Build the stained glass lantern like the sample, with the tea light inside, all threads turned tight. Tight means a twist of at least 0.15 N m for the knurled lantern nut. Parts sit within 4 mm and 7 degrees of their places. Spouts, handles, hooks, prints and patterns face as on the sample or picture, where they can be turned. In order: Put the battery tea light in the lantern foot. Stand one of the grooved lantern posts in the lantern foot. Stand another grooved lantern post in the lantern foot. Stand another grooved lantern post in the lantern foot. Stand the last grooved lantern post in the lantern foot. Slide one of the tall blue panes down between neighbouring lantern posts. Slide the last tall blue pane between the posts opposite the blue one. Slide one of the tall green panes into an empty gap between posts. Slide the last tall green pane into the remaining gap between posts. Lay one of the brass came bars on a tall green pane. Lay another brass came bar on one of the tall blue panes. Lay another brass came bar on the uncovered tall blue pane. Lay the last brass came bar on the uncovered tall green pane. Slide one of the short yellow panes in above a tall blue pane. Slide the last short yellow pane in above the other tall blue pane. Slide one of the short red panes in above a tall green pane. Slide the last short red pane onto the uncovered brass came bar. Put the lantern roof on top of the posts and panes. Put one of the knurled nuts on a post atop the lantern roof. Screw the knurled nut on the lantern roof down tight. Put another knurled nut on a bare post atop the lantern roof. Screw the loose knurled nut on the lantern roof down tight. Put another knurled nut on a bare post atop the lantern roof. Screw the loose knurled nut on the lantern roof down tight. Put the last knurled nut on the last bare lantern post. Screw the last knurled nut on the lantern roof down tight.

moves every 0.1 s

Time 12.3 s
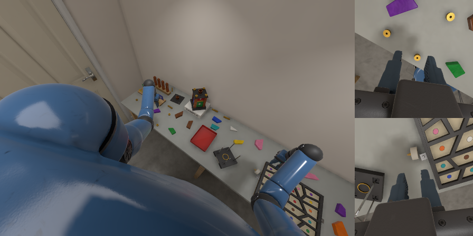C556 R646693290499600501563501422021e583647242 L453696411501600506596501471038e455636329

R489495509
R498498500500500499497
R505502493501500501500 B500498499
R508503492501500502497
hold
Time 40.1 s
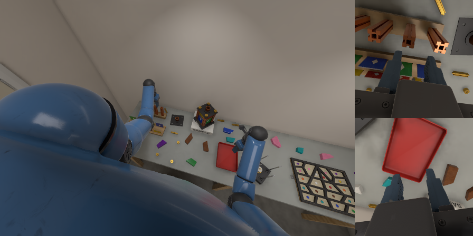C557 R596689310500600500404500473039e564653241 L454697410501600505596500471038e457636328

hold
hold
hold
hold
hold
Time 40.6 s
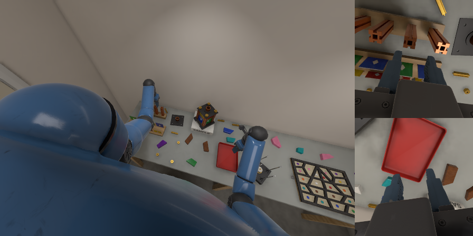C557 R596689310500600500404500473039e565653240 L455697410502600505596500471038e458636327

hold
L499505506
L497513514
L497522514
L498527509
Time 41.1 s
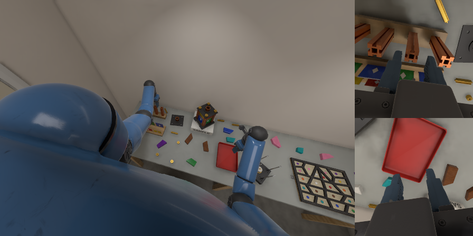C557 R596689310500600500404500473039e565653240 L454704415502600504596500471038e457631333

L499524504
L500515501
L500506499
L500501499
hold
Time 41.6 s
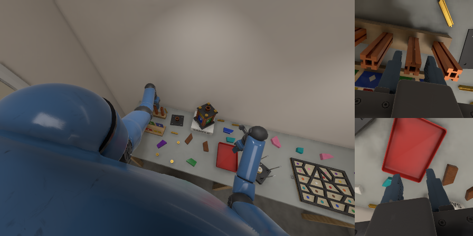C557 R596689310500600500404500473039e565653240 L453710416501600505596500471038e457628337

L500500500500499500462
hold
hold
hold
hold
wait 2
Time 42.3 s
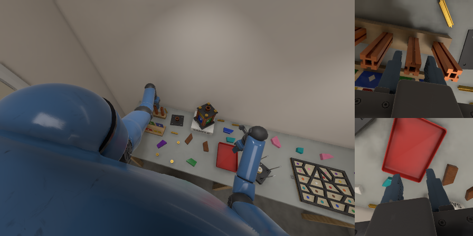C557 R596689310500600500404500473039e565653240 L454710415501600505596500472038e457628336

hold
hold
hold
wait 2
L500488500
L500475499
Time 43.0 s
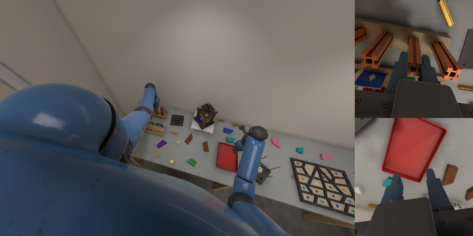C557 R596689310500600500404500473039e565653240 L454708415501600505596500472021e457629335

L502463494
L505455486500501500500
L509457473500502500500
L512465463500502500500
L516472458500503500500
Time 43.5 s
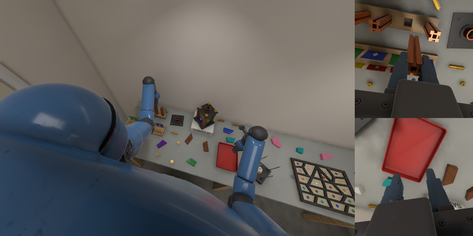C557 R596689310500600500404500473039e565653240 L457687404501600506595500470021e459640322

L521477459499503500500
L530486465499503500500
L537495476499503500500
L534499494
L526500508500501500500
